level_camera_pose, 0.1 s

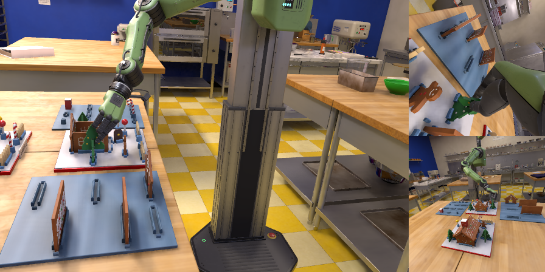R -275 386 911, -51 85 -16, 21 -6 -98, 0, tips 15 37 124, 16 53 126, 6 45 63, -10 43 55. Base. Camera 471, 3 36 93, 100 -8 0
R431596478449585484521494402000t500500500i500500500m500500500r500500500 B500500500

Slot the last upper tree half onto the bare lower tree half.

R431598478450585483522493403000t501511496i502489496r500499500
